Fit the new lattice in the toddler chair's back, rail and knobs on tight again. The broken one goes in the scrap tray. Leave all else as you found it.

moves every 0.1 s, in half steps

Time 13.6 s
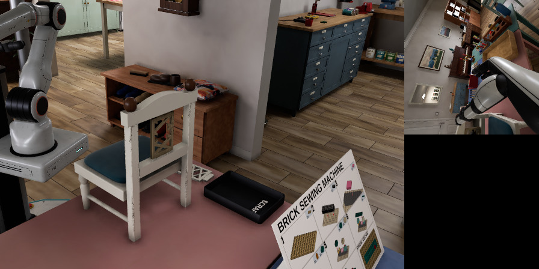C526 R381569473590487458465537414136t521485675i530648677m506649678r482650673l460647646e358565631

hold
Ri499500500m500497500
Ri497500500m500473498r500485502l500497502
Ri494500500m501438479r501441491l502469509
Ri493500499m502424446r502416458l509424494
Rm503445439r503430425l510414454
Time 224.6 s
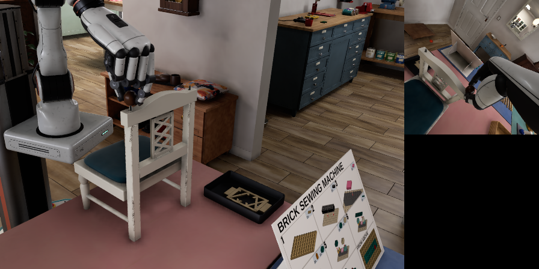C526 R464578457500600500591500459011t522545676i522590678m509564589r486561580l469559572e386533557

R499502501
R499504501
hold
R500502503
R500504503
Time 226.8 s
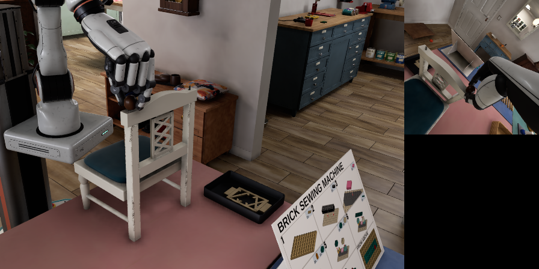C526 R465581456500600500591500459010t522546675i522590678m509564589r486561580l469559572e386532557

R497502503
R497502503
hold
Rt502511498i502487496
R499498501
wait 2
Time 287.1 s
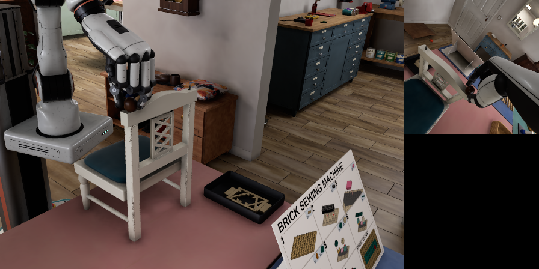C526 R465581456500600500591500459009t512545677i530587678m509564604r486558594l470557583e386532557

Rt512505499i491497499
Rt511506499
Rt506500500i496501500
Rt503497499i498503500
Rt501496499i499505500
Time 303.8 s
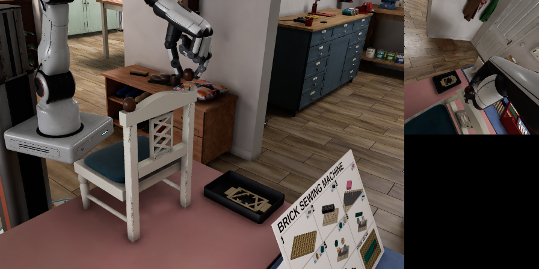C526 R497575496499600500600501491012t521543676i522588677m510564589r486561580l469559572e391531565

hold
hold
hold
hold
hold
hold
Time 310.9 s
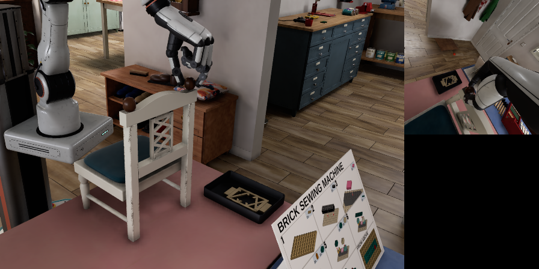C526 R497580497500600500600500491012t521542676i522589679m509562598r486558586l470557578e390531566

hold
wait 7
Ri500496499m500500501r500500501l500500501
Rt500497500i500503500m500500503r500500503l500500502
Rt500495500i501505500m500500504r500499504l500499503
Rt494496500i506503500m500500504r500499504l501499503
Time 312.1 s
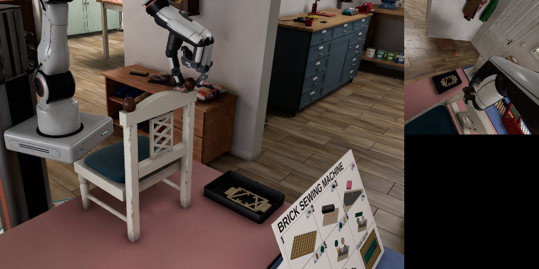C526 R497580497500600500600500491015t521540676i522592679m509562597r486558587l469557578e390531566

Rt487501500i513499500m500500504r500500503l501499503
Rt482507500i517493500r500500503
Rt484510500i514491500m500500503l500500502
Rt492509500i506492500r500500502
Rt501509500i499492499
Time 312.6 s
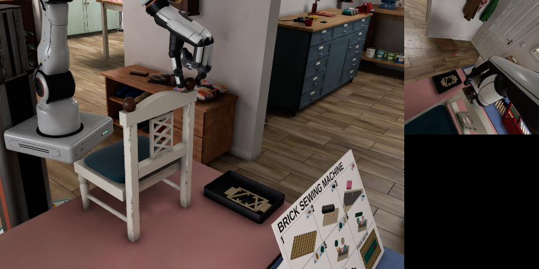C526 R497580497500600500600500491005t500547677i542584679m509562602r486557591l469556582e390531566

Rt506508500i495492499m500501501r500500502l501500501
Rt507505500
Ri497497499m500500501
Rt507502499i496499498m500500501l500500501
Rt509501499i495500498
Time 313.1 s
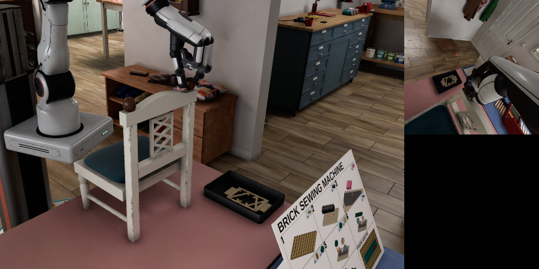C526 R497580497500600500600500491000t503550677i538580679m509563604r486557593l470556583e390531566

Rt510501499i493500499
Rt511501499i492499499m500500501r500500501
Rt512502499i492498499
Rt512504499i493497499
Rt510505499i494496499
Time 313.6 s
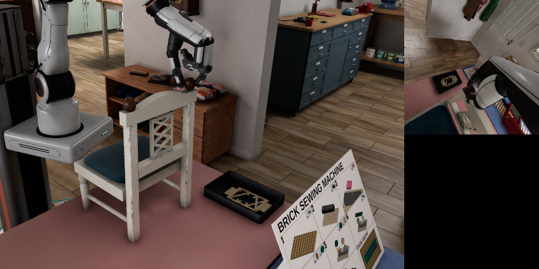C526 R497580497500600500600500491011t516543677i527588679m509563605r486557594l470556584e390531566

Rt505499500i495501500
Rt502497500i497503500
Rt500495499i499505499
Rt497496499i503504499
Rt490500500i510501500
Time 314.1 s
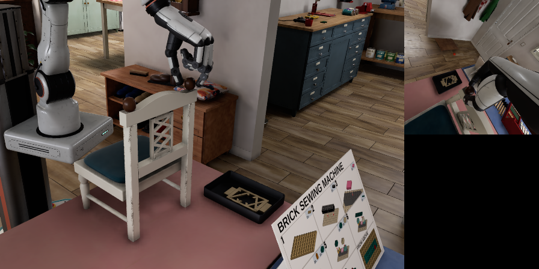C526 R497580497500600500600500491018t520538676i523593678m509563605r486557594l470556584e390531566

Rt484505500i516495500
Rt483510500i517491500
Rt489510500i510491500
Rt498509500i502492500
Rt504508500i496492499
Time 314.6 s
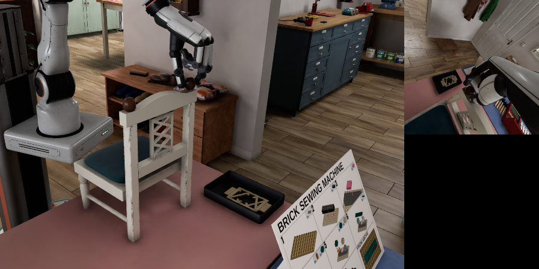C526 R497580497500600500600500491004t501548676i542584679m509563605r486557594l470556584e390531566

Rt506507499i495493498
Rt506504500i496496499
Rt507502500i497498499
Rt508501500i495499499
Rt510501499i494500499
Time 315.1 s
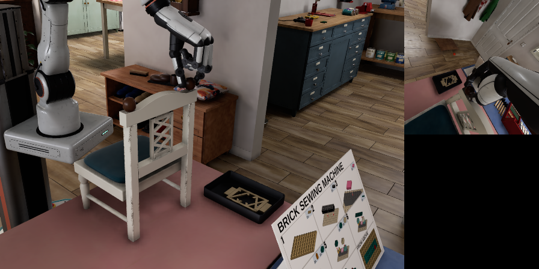C526 R497580497500600500600500491002t505549677i537582678m509563605r486557594l470556584e390531566

Rt511501499i492500499
Rt512502499i492499499
Rt512503499i492498499
Rt511505498i494496498
Ri495495498
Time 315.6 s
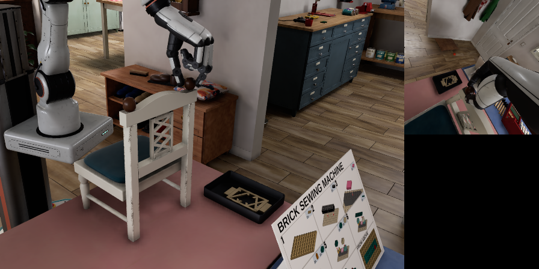C526 R497580497500600500600500491011t517543677i526588679m509563605r486557594l470556584e390531566

Rt503498500i497502500
Rt501495500i499505500
Rt499495500i501505500
Rt493498500i507502500
Rt486503500i514497500
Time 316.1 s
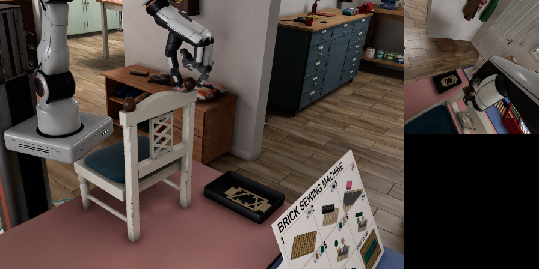C526 R497580497500600500600500491018t519538676i525593679m509563605r486557594l470556584e390531566

Rt482508500i517492500
Rt486510500i513490500
Rt494509499i505492499
Rt502508500i498492499
Rt506508500i495493499
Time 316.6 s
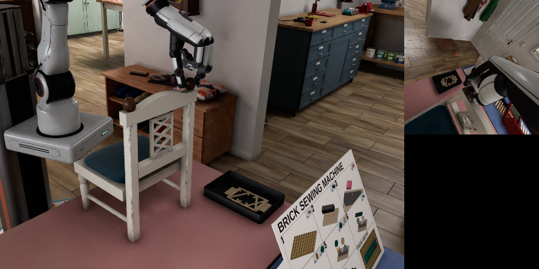C526 R497580497500600500600500491001t501549676i541581678m509563605r486557594l470556584e390531566

Rt507505500
Rt506503500i496498499
Rt507502499i496499498
Rt509501499i495500498
Rt511501499i494500499
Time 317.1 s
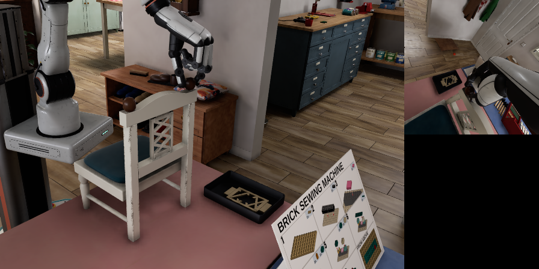C526 R497580497500600500600500491003t506548676i536583678m509563605r486557594l470556584e390531566

R499498501t512501499i492499499
Rt512503499i492498499
Rt511504499i492497499
Rt509505499i494496499
Rt504499500i496501500
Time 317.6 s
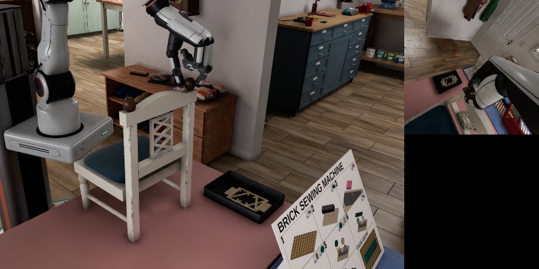C526 R497580497500600500600500491011t520543677i524589679m509563605r486557594l470556584e390531566

Rt501496500i498504500
Rt500495499i499505499
Rt496497499i504503499
Rt489501500i512499500
Rt483506500i517494500
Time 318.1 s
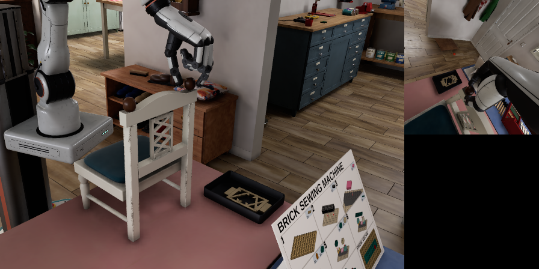C526 R497580497500600500600500491018t519538676i525593678m509563605r486557594l470556584e390531566

Rt483509500i515491500
Rt491509500i508492500
Rt499509500i500492500
Rt505508500i496492499
Rt506507499i495493498
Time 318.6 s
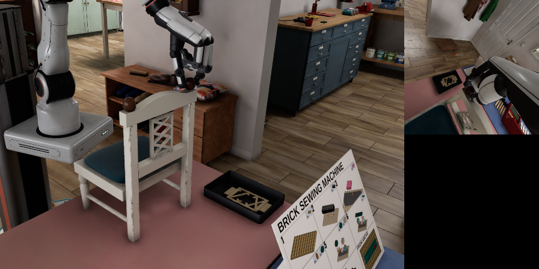C526 R497580497500600500600500491000t502550677i540580678m509563605r486557594l470556584e390531566

Rt506504500i497497499
Rt507502500i497499499
Rt508501500i495500499
Rt510501499i493500499
Rt511501499i492499499
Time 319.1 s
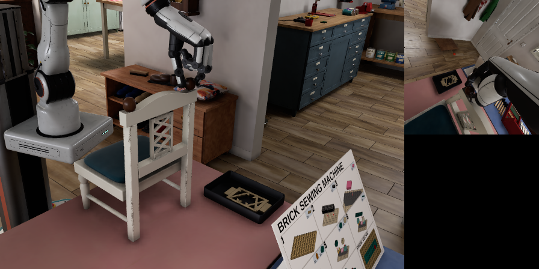C526 R497580497500600500600500491004t506548677i536583679m509563605r486557594l470556584e390531566

Rt512502499i492498499
Rt512503498i493497498
Rt511505498i494496498
Ri496495498
Rt502497500i497503500
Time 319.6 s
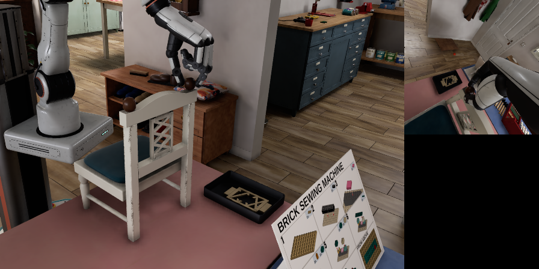C526 R497580497500600500600500491011t521543676i523589679m509563605r486557594l470556584e390531566

Rt501495500i499505500
R497498500t498495500i502504500
Rt491498500i508501500
Rt484504500i515496500
Rt482509500i517492500
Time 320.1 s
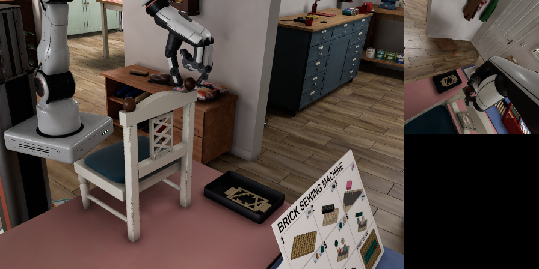C526 R497580497500600500600500491018t516538676i528593679m509563605r486557594l470556584e390531566

Rt488510500i511491500
Rt496509500i503492499
Rt503508500i497492499
Rt506508500i495493499
Rt506504500i496496499
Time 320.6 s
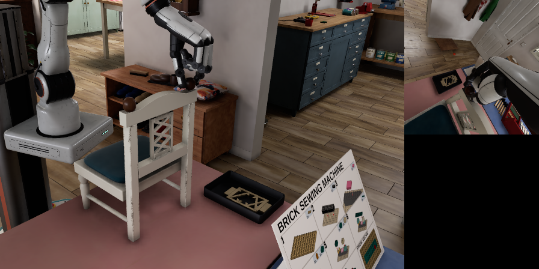C526 R497580497500600500600500491000t502550677i540580678m509563605r486557594l470556584e390531566

Rt507503500i497498499
Rt508502500i496499499
Rt509501499i494500499
Rt511501499i493500499
Rt512501498i492499498
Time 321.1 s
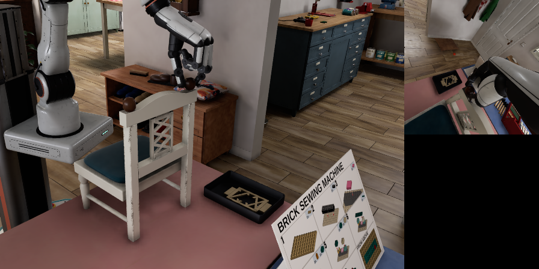C526 R497580497500600500600500491005t507547677i535584679m509563605r486557594l470556584e390531566

Rt512503498i492498498
Rt511504498i493496498
Rt508505499i494495499
Rt503499500i496501500
Rt501495500i499504500
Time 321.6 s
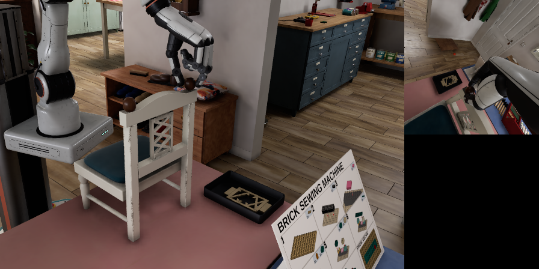C526 R497580497500600500600500491012t521542676i522589679m509563605r486557594l470556584e390531566

Ri501505500
Rt495497500i506503500
Rt487502500i513499500
Rt482507500i517493500
Rt484510500i514491500
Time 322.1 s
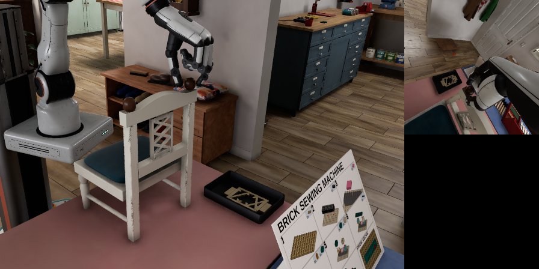C526 R497580497500600500600500491015t509541676i536591679m509563605r486557594l470556584e390531566

Rt492509500i506491499
Rt501508500i499492499
Rt505508500i495492499
Rt507505500
Ri497497499
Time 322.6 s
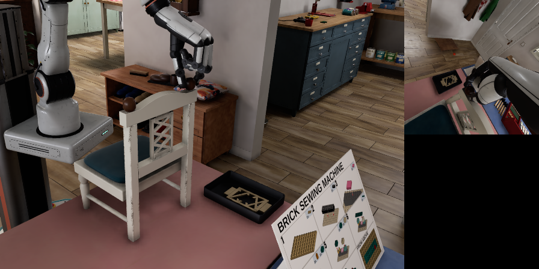C526 R497580497500600500600500491000t503551677i539580679m509563605r486557594l470556584e390531566

Rt507502500i496499499
Rt509501499i495500498
Rt510501499i493500499
Rt511501499i492499499
Rt512502499i492498499
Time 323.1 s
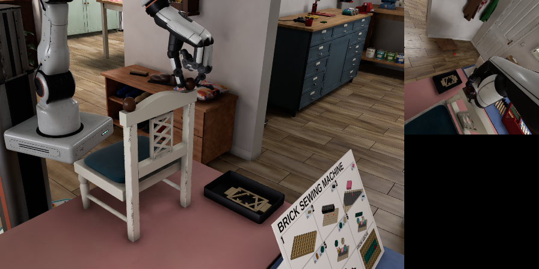C526 R497580497500600500600500491008t510545677i532586679m509563605r486557594l470556584e390531566

Rt512504499i493497499
Rt510505498i494496498
Rt505499500i495501500
Rt502497500i498503500
Rt500495500i499505500
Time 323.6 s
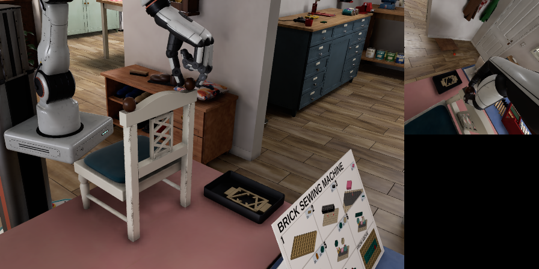C526 R497580497500600500600500491013t521542677i522590679m509563605r486557594l470556584e390531566

Rt497496500i503503500
Rt490499500i510500500
Rt484505500i516495500
Rt482510500i516491500
Rt489510499i510491499
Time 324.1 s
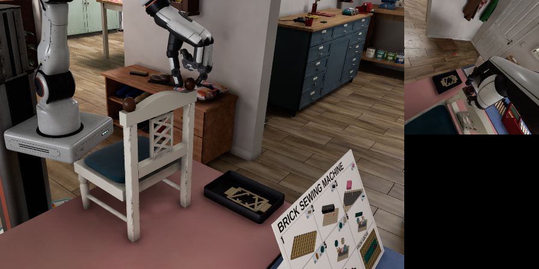C526 R497580497500600500600500491012t505542677i539588679m509563605r486557594l470556584e390531566

Rt498509499i502492499
Rt504508499i496493498
Rt506507500i495493499
Rt506504500i496497499
Rt507503500i497498499
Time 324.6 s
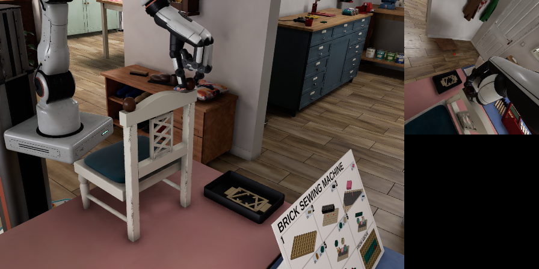C526 R497580497500600500600500491000t503551676i539580678m509563605r486557594l470556584e390531566

Rt508501500i495499499
Rt510501499i494500499
Rt511501499i492500499
Rt512502499i492499499
Rt512503499i492497499
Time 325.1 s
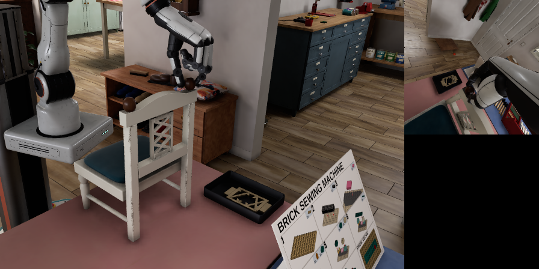C526 R497580497500600500600500491009t512544677i530587679m509563605r486557594l470556584e390531566

Rt510504498i493496498
Rt508505498
Rt503498500i497502500
R497498500t501495500i499505500
Rt499495500i501505500
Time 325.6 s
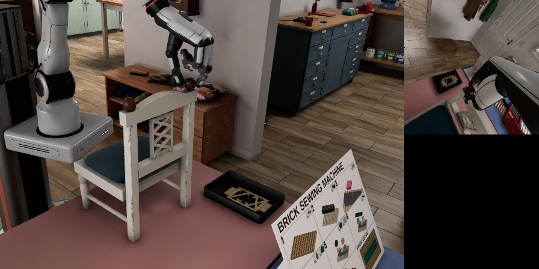C526 R497580497500600500600500491014t521541676i522591679m509563605r486557594l470556584e390531566

Rt493498500i507502500
Rt486503500i514497500
Rt482508500i517492500
Rt486510500i513490500
Rt494509500i505492499
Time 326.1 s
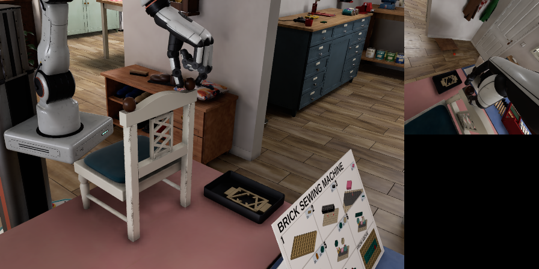C526 R497580497500600500600500491008t502545676i541586679m509563605r486557594l470556584e390531566

Rt502508500i498492499
Rt506508500i495493499
Rt506505500
Rt506503500i497498499
Rt507502499i496499498
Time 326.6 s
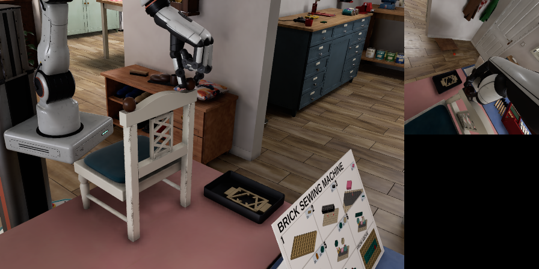C526 R497580497500600500600500491000t503550677i539580679m509563605r486557594l470556584e390531566

Rt509501499i494500498
Rt510501499i493500499
Rt512501499i492499499
Rt512502499i492498499
Rt511504499i492497499
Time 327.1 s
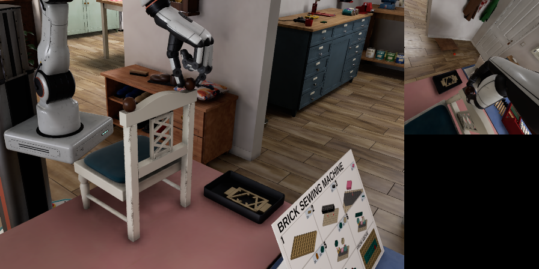C526 R497581497500600500600500491010t514544677i529587679m509563605r486557594l470556584e390531566

Rt509505499i494496499
Rt504499500i496501500
Rt502496500i499503500
Rt500495499i500504499
Rt496497499i504503499
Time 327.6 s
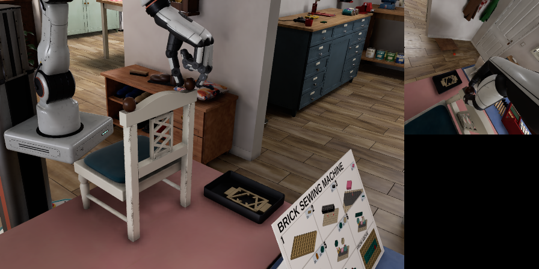C526 R497580497500600500600500491015t521540677i522591679m509563605r486557594l470556584e390531566

Rt488501500i511500500
Rt482506500i516495500
Rt483509500i516491500
Rt491509500i508491500
Rt500509500i501492500
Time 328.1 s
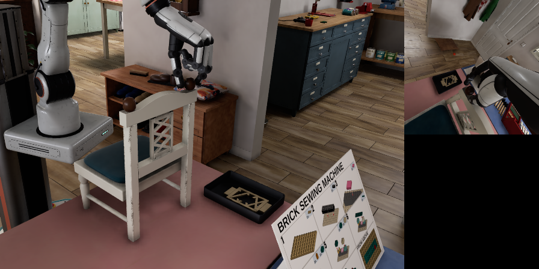C526 R497580497500600500600500491006t500546676i542585679m509563605r486557594l470556584e390531566

Rt506508500i496492499
Rt506507499i495493498
Rt506504500i496497499
Rt506502500i496498499
Rt508501500i495499499
